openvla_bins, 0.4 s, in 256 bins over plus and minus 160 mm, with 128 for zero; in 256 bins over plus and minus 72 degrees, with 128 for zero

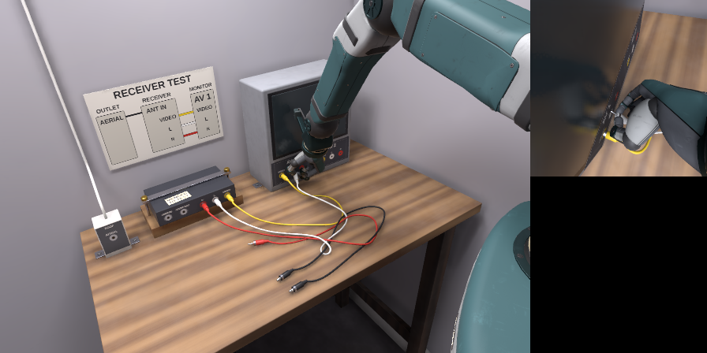R 78 -1 1018, -65 51 57, 75 27 61, 0, tips 15 36 105, 19 56 108, 6 45 63. Camera 568, -8 -85 -52

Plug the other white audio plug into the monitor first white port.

128 128 128 128 128 128 0 129 128 129 128 128 128 128 128 128
